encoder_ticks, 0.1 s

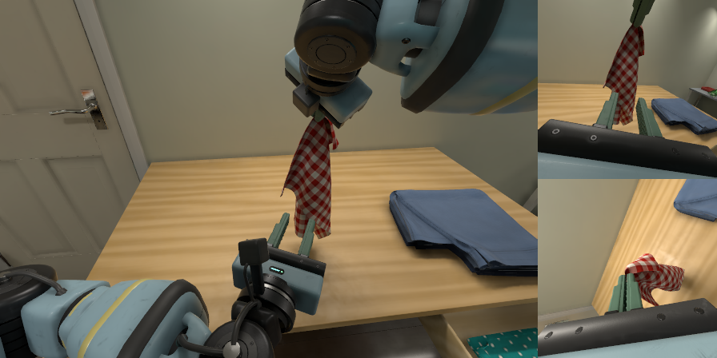R joints 145 22 -91 95 67 -89 124, 621 -86 1161, 74 -11 -66, -56 -65 -52, 2. L joints 96 18 -89 128 -21 -88 81, 494 -46 1018, 94 -35 0, -35 -94 -2, 31. Torso joints 380. Base. Head 0 34. Camera 212 0 1301, 83 0 -56, 0 -100 0
3695,2296,1014,3124,2807,1039,3454,2,3143,2249,1030,3503,1810,1043,2965,31,380,0,0,2048,2047,2439

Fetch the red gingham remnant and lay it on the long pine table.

3696,2296,1014,3123,2808,1039,3454,3,3138,2240,1028,3506,1827,993,2965,31,380,0,0,2048,2045,2439
